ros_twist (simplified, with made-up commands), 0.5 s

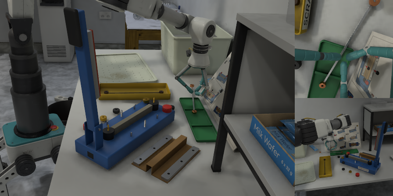R 566 -576 717, 0 0 -100, 81 -58 0, 11, tips 0 -13 167, 10 6 166, -10 6 166. Base. Camera -184 -1440 1282, 46 76 -45, 87 -50 4

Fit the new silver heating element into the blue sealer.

twist: {linear: {x: -0.001, y: 0.001, z: -0.032}, angular: {x: 0.00, y: 0.00, z: 0.00}}
gripper: {position: 0.013}
thumb: {thumb_x: 0.000, thumb_y: 0.000, thumb_z: 0.000}
index: {index_x: 0.002, index_y: 0.000, index_z: 0.002}
middle: {middle_x: -0.004, middle_y: 0.002, middle_z: 0.002}
cmd_vel: {linear: {x: 0.000, y: 0.000}, angular: {z: 0.000}}
